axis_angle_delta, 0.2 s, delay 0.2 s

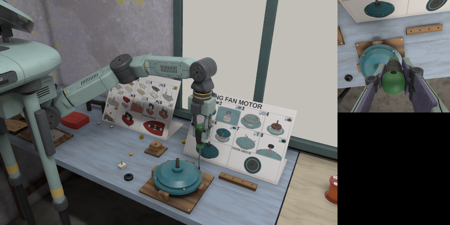R 435 -582 1006, 0 0 -100, -13 -99 0, 31. Base. Camera -385 -944 1569, 76 46 -47, 51 -86 -2

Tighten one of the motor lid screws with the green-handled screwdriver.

position: -0.1 0.1 -0.1; rotation: 0.00 0.00 1.00 53.8; gripper: 2.2
